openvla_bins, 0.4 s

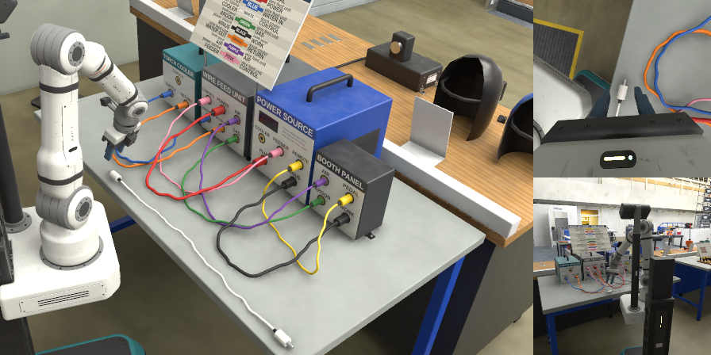R -466 -78 1858, -41 60 69, 50 -48 72, 43. Base. Camera 1162, 7 -81 -59

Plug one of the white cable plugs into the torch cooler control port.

126 141 137 129 122 124 101 128 128 128
